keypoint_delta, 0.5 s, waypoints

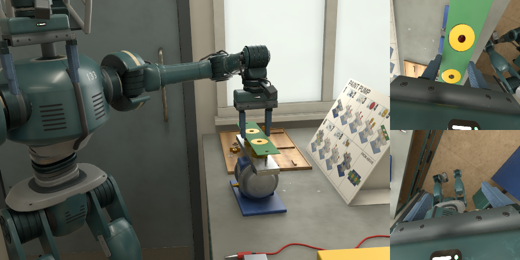R -293 132 748, 0 100 0, -71 0 -70, 110. L 146 359 1042, -1 100 0, -100 -1 -9, 57. Base. Camera 558, -2 31 95, 100 6 0

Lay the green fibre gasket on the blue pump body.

L500506499506500503494500501 B500500500
